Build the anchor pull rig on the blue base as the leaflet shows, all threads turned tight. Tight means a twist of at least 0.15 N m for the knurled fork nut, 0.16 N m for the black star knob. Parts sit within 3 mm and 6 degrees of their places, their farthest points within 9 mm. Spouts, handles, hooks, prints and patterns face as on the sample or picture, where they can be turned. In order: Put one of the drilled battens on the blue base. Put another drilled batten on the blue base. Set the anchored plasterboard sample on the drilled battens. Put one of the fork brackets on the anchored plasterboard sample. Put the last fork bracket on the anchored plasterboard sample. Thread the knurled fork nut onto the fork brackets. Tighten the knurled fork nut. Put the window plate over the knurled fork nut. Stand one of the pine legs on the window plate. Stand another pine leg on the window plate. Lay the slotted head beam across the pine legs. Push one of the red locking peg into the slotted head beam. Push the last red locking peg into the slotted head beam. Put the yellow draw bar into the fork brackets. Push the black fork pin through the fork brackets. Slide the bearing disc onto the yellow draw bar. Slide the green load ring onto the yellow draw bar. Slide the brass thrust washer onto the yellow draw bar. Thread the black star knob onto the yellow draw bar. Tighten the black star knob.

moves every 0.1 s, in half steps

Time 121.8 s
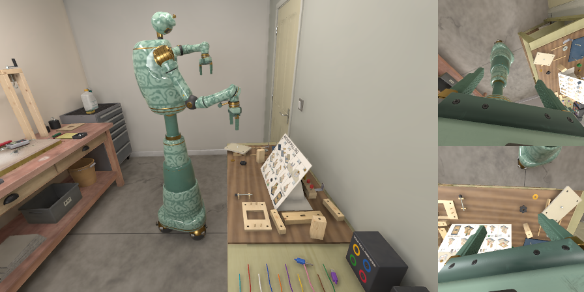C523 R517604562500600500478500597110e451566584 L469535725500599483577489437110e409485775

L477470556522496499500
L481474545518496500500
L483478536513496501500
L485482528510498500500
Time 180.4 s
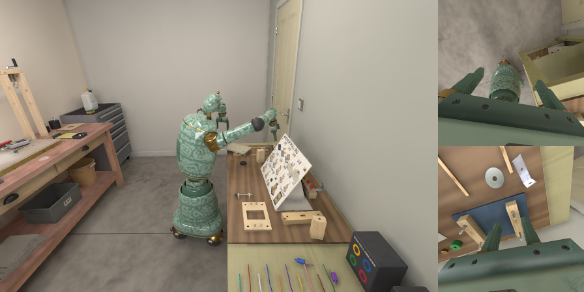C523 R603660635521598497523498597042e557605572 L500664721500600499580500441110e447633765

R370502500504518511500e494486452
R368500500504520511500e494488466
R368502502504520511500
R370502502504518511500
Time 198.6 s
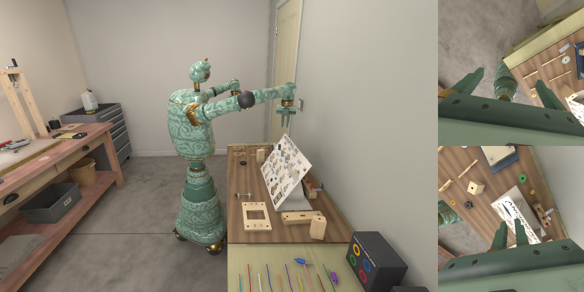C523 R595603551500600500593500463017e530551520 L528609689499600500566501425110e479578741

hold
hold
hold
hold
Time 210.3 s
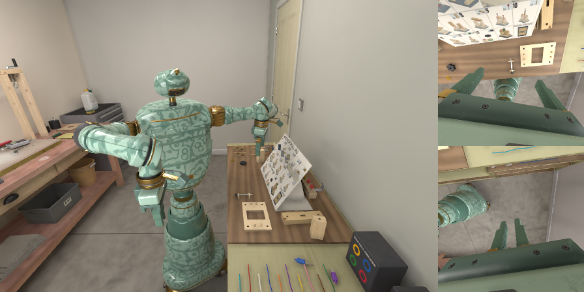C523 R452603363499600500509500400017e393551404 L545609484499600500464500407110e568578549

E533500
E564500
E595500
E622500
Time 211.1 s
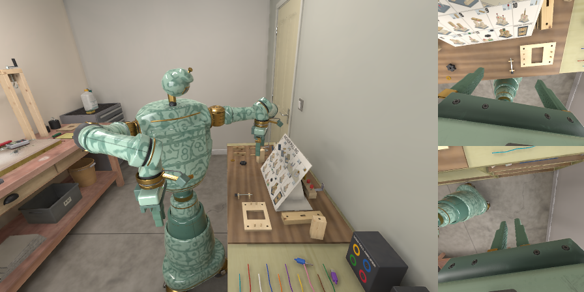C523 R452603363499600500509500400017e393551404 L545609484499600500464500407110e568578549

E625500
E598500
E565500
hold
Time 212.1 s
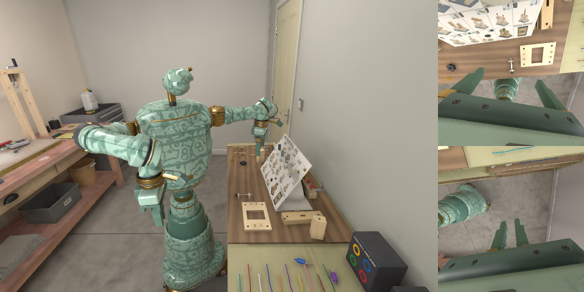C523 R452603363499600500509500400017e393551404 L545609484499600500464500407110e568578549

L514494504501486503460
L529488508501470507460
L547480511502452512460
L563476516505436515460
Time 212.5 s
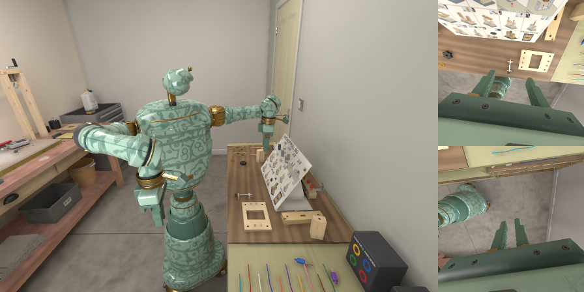C523 R452603363500600500509500400017e393551404 L553606486492600500491500400052e567577552

L575476518507424518460
L581478519512418518484
L583486520516416518500
L583494520518416519500
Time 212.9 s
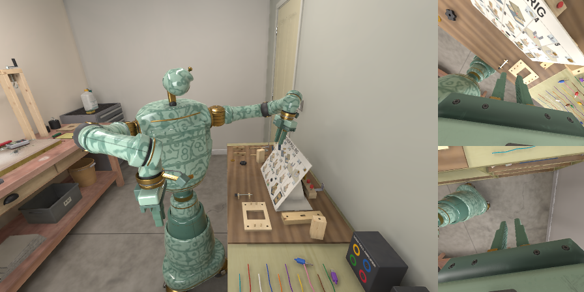C523 R452603363500600500509500400017e393551404 L571602490476597500551513415021e567576555

L583504520522418520500
L583514520526420520500e505486483
L583522520530420517500e506480474
L583526520532422518500e507480464
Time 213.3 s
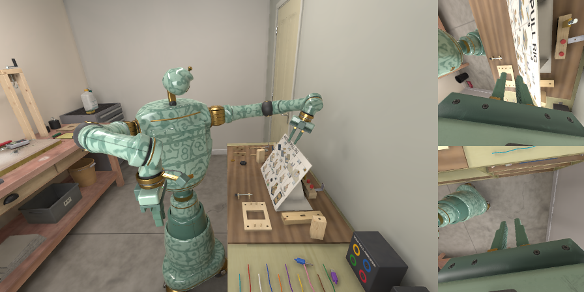C523 R452602363500600500509500400017e393551404 L587605494462593499584534457021e568573551

L571538517529436514500e508486456
L555544513524452510500e504492458
L530544506516472504500e503502473
L510536502
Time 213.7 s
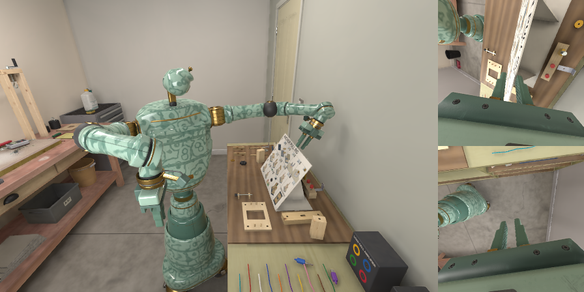C523 R452603363499600500509500400017e393551404 L600615497453588499588547498021e569572543

L499520502
L499506502
hold
hold
hold
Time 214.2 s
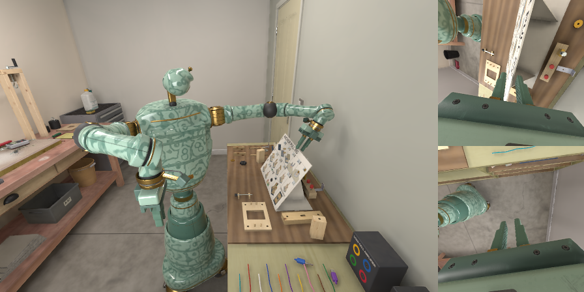C523 R452603363499600500509500400017e393551404 L600617497454589499589546498021e569573543

L500506496501500503500
L499512493502500505500
L496518494
L491522496499500502500
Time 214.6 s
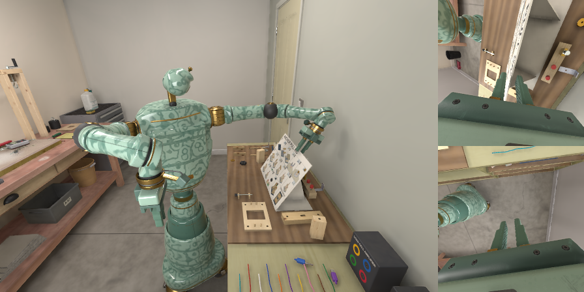C523 R452603362499600500509500400017e393551404 L599619496452588500588548498021e569574540

L487522501
L488518502
L493510501
hold
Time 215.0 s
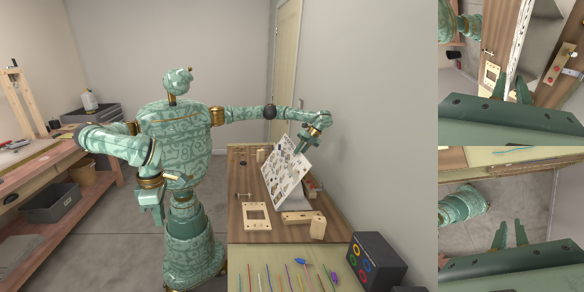C523 R452603363499600500509500400017e393551404 L597623496451587500587549498021e569576543

hold
hold
L500498500500500500479
hold
hold
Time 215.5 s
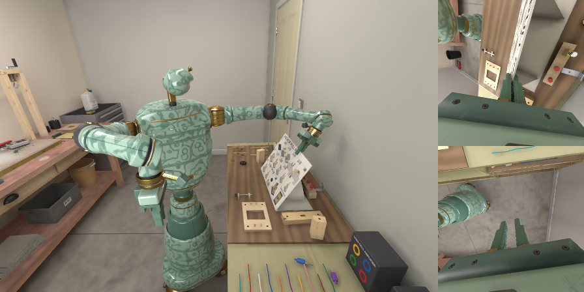C523 R452602363500600500509500400017e393551404 L597623496451587500587549498002e569576543

hold
hold
hold
L497486501
L494476504501496498500
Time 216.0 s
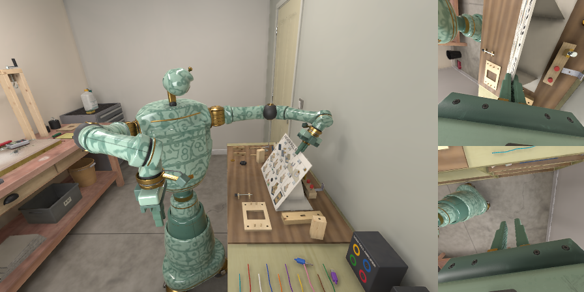C523 R452603363499600500509500400017e393551404 L597623496451587500587549498003e569576543

L477480514501484498500
L459488524501474498500
L452492532500468500500
L450494531500466500500
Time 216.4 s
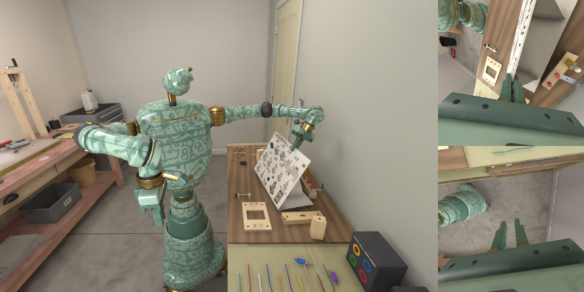C523 R452603363499600500509500400017e393551404 L592620499455589493588546511003e566577558

L449496528501466503500
L449498528500466504500
L448498530500466504500
L450498531500468504500
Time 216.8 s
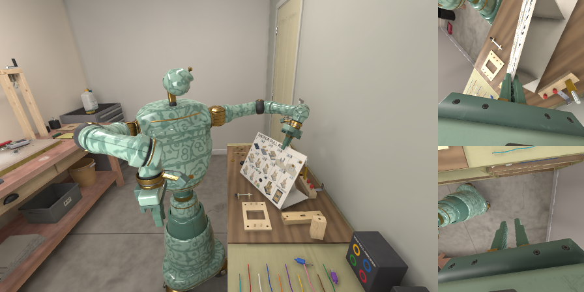C523 R452603363499600500509500400017e393551404 L580620506459588478581547536003e558576576

L457504525500474504500
L468510519500480504500
L483516510500490504500
L494516504
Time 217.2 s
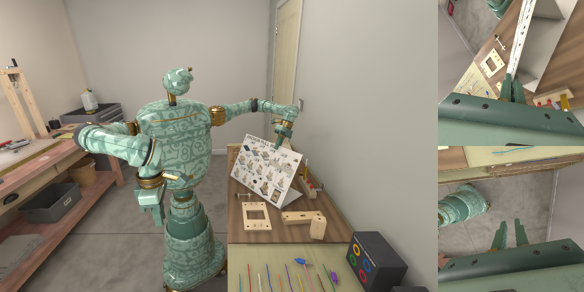C523 R452602363500600500509500400017e393551404 L573622510461587471573549548003e552575585

hold
hold
hold
L499500502499500497537
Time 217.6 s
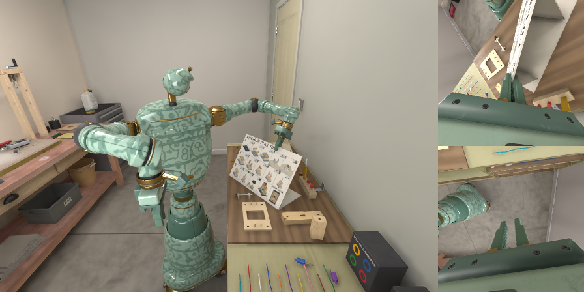C523 R452603363499600500509500400017e393551404 L573623510460587471573549548003e552575584

hold
hold
L500500500
hold
hold
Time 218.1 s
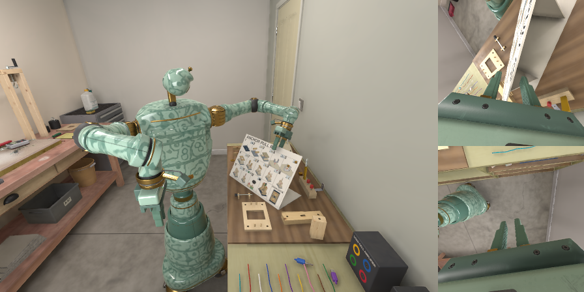C523 R452603363499600500509500400017e393551404 L573623510460587471573549548040e552575585

L502496501
L507482505
L513466510
L517446511
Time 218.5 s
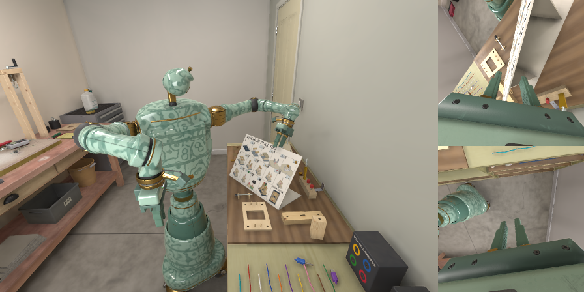C523 R452603363499600500509500400017e393551404 L575618511460587471573549548040e552575585

L527440509500506496500
L552482494496526479500
L581530478492548462500
L595556471493558454500
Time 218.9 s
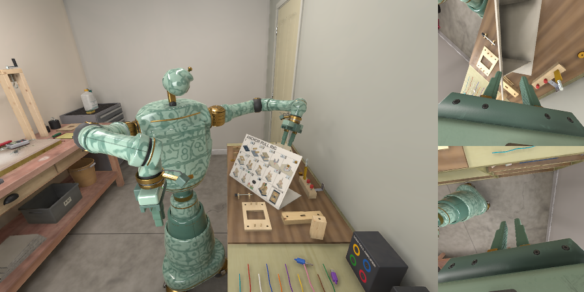C523 R452603363500600500509500400017e393551404 L589617509472593476590534525040e557574578

L594562472498562454500
L588562476502566455500
L585562479505568457500
L582562480508570460500
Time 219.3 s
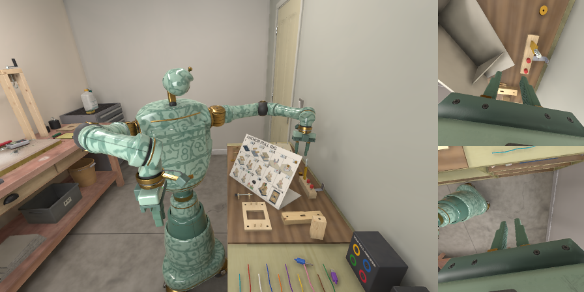C523 R452602363500600500509500400017e393551404 L608631504494599487597503477040e563577567

L579562481512572462500
L574560484516574463500
L570560484520574467500e512512451
L563560483523576471500
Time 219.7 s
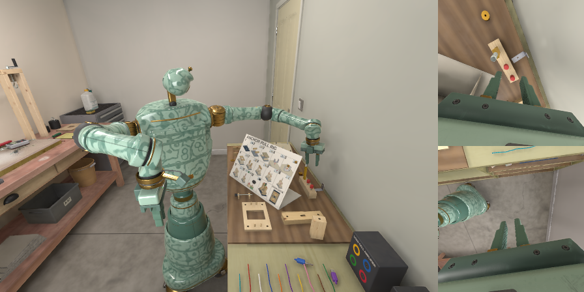C523 R452602363499600500509500400017e393551404 L622642500512599496574489434040e567581555

L561558484527576472500
L556562487531576474500
L549562486532574476500
L535570489527558483500
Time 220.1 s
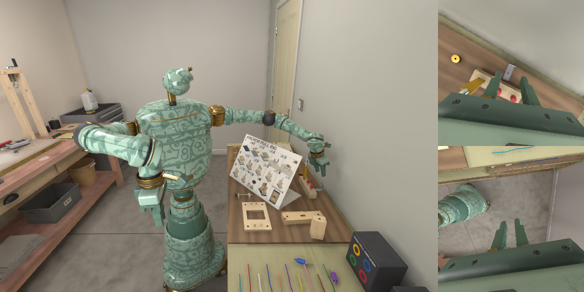C523 R452603363499600500509500400017e393551404 L636658496532594507520500402040e568586544

L522576494517538490500
L510564498509520495500
L502544501
L499522502
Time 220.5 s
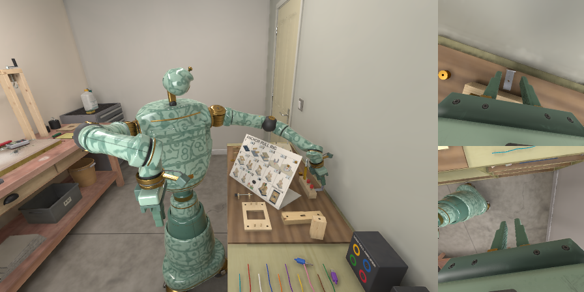C523 R452603363499600500509500400017e393551404 L638670496536593508507506400040e567592537

hold
hold
hold
hold
L501508503
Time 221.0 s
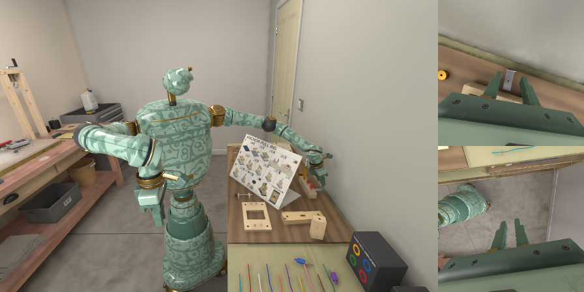C523 R452603363499600500509500400017e393551404 L638670496536593508507506400040e567593537

L505518504
L507522503
L508524501
L507522503
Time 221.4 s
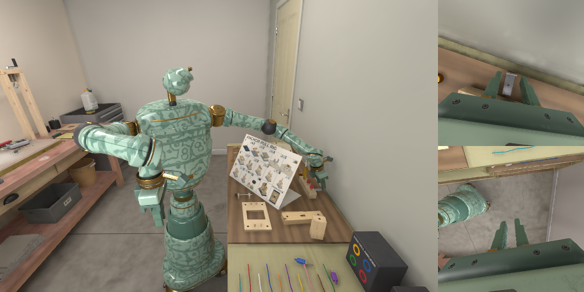C523 R452603363499600500509500400017e393551404 L639675496536593508507506400040e566596533

L506518502
L504510502
hold
hold
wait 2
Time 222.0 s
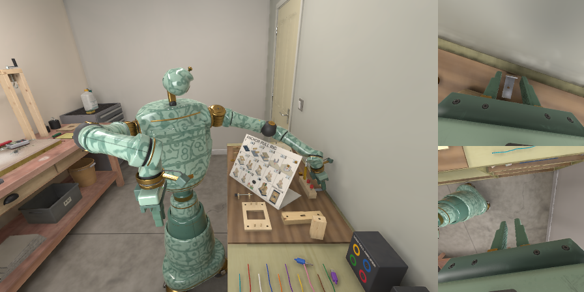C523 R452603363500600500509500400017e393551404 L640678496536593508507506400040e566598531

L500498500501500498460
hold
hold
L499500502
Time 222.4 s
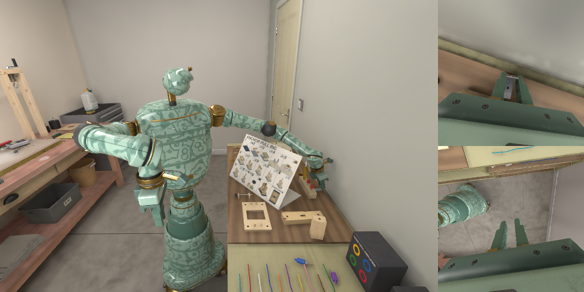C523 R452603363500600500509500400017e393551404 L640678496537593508507506400021e566598531

hold
hold
L500482500
L500460500
L499434502
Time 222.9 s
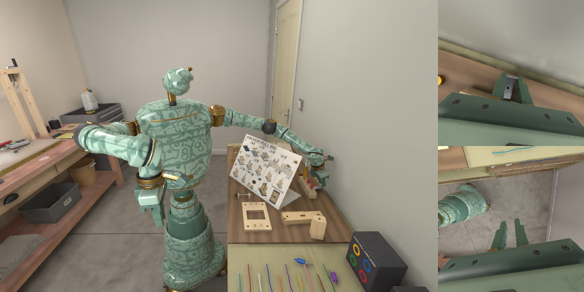C523 R452603363499600500509500400017e393551404 L640672496537592508507506400021e567595533

L499412502
L499398502499500502500
L498390499
L494388500
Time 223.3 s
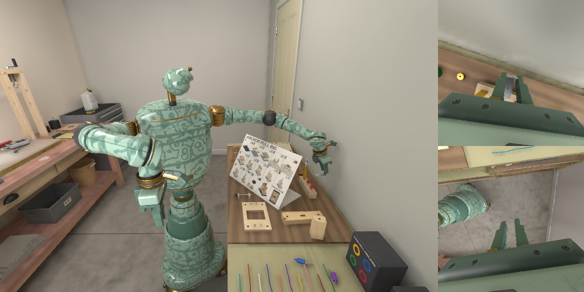C523 R452603363499600500509500400017e393551404 L640652497537593508507506400021e568585541

L487388499
L476388496498500504500
L461396494498500506500
L437422491499500508500
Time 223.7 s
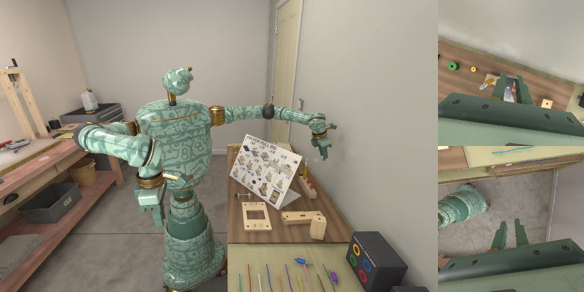C523 R452603363499600500509500400017e393551404 L635628496535593506506504400021e568577548

L412450487500500511500
L406476486499500513500
L414498488497498512500
L443514491
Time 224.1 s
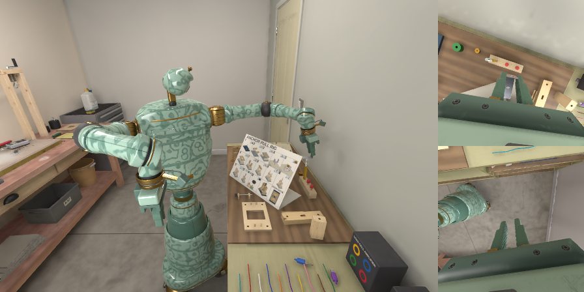C523 R452603363499600500509500400017e393551404 L614622493528596505507503400021e567575555

L469524496500500504500
L486518498
hold
hold
L500498500
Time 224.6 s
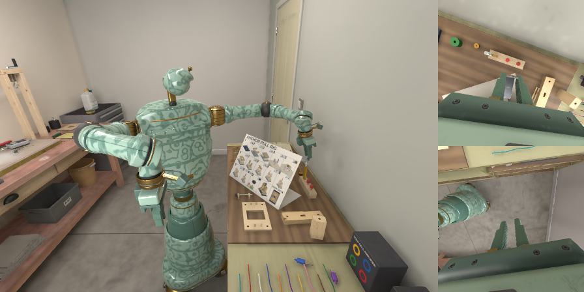C523 R452603363499600500509500400017e393551404 L612625493527596505506504400021e567576555

B499500501
B495504508
B487510521
B478515535
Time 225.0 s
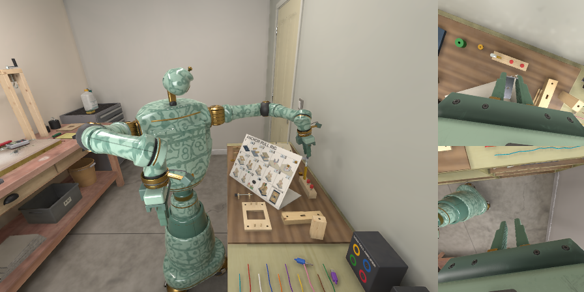C523 R457603365500600500512500401017e396551407 L613625500527596507509505401021e566576562

L502500510497500501500 B471519544
B467522549
B468521548
B472518543
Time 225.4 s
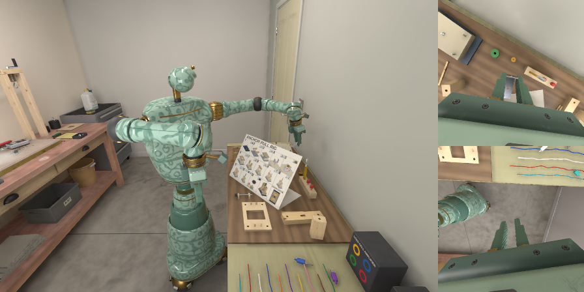C523 R480602389499600499526500403017e414551419 L615625544525596509524503403021e559576598

B479514533
L498498496 B488509519
B495504508
B494507511
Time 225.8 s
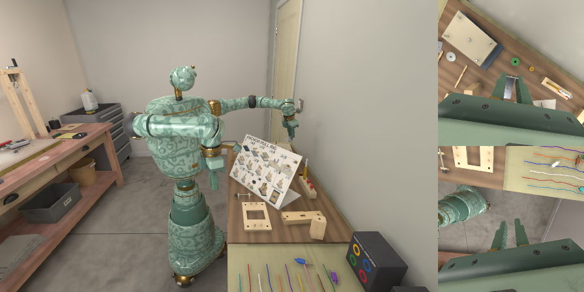C523 R489602400499600499533499405017e421551426 L613625564525596511530503405021e554576614

B488514524
B481521536
B476525544
B474527547
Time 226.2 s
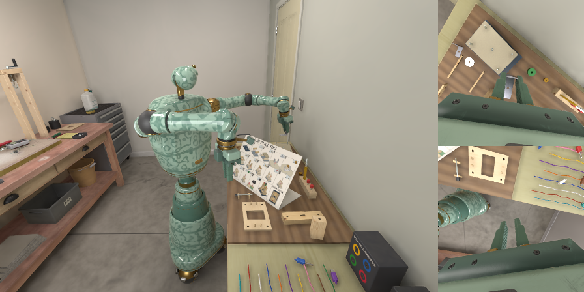C523 R505602418500600499542500409017e434551437 L611625594523596514540504408021e547576637

B475526545
B479523539
B484518531
B490511519
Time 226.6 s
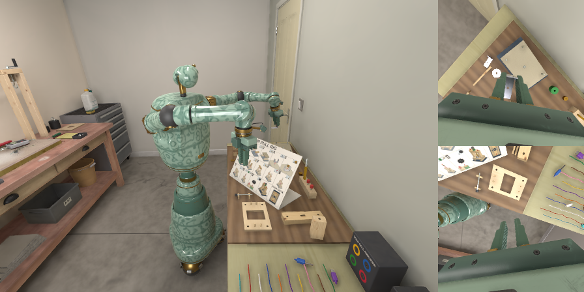C523 R520602442500600499553499415017e448551452 L605625629521596516550503414021e536576665

hold
hold
hold
hold
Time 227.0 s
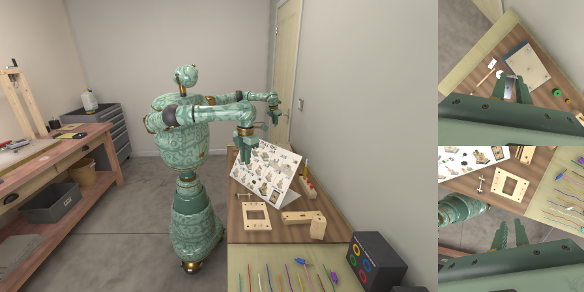C523 R521603442500600500554500416017e449551453 L604625631521596517551504414021e535576667

hold
hold
hold
hold
